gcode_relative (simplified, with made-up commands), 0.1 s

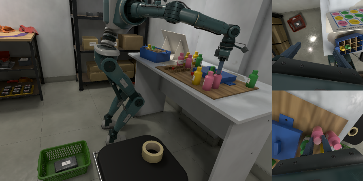R 419 -633 859, 0 0 -100, -75 -66 0, 28. L 482 351 1108, 1 0 -100, -26 -97 0, 110. Base. Camera -321 -1284 1119, 33 84 -43, 94 -34 7

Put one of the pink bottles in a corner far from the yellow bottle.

T1 G91 G1 X0.0 Y0.0 Z0.0 A0.0 B0.0 C0.0 S17.0
